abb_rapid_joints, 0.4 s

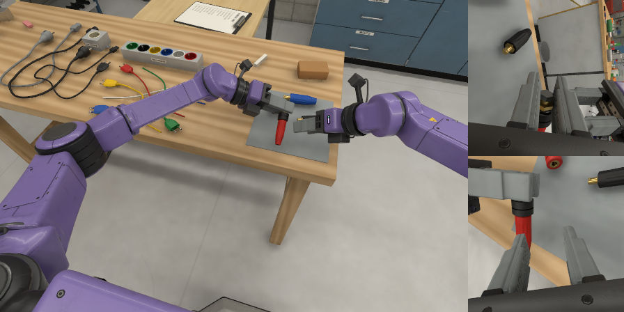R joints 90 41 82 95 90 44 9, 593 -31 87, 31 64 -70, 52 -73 -44, 40. L joints 68 34 106 71 118 51 -20, 646 26 87, 22 -90 -38, -35 -44 83, 18. Torso joints 673. Camera 120 20 576, 56 16 -81, 28 -96 0
T_ROB_R: MoveAbsJ [89.7,41.0,82.2,94.5,90.5,43.9,9.0], vmax, fine, tool0;
T_ROB_R: g_MoveTo 39.6;
T_ROB_L: MoveAbsJ [67.7,33.6,105.8,71.1,118.3,50.9,-19.6], vmax, fine, tool0;
T_ROB_L: g_MoveTo 18.0;
Set_torso [672.9];

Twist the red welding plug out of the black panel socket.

T_ROB_R: MoveAbsJ [72.4,46.1,95.8,94.5,106.8,33.6,-41.8], vmax, fine, tool0;
T_ROB_L: MoveAbsJ [58.8,31.5,117.3,68.7,123.4,59.0,-60.1], vmax, fine, tool0;
T_ROB_L: g_MoveTo 0.3;
